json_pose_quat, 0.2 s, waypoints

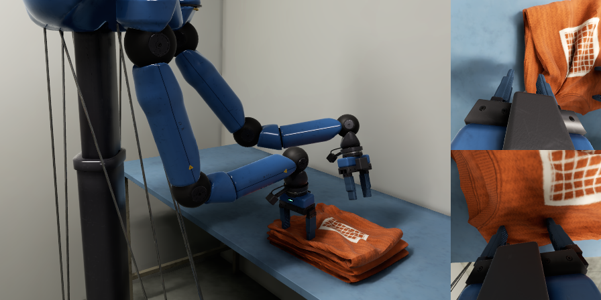R 454 24 857, 10 10 -99, 70 -72 0, 85. L 658 152 926, 19 -32 -93, -87 -49 0, 49. Base. Camera 299 -1233 1435, -5 96 -26, 100 5 1
{"right": {"position": [0.454, 0.024, 0.857], "rotation": [0.025, -0.924, -0.375, -0.066], "gripper": 0.085}, "left": {"position": [0.658, 0.152, 0.926], "rotation": [0.095, 0.848, -0.495, 0.165], "gripper": 0.049}, "base": [0.000, 0.000, 0.000]}

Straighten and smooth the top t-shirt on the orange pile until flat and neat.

{"right": {"position": [0.455, 0.025, 0.856], "rotation": [0.026, -0.924, -0.375, -0.065]}}
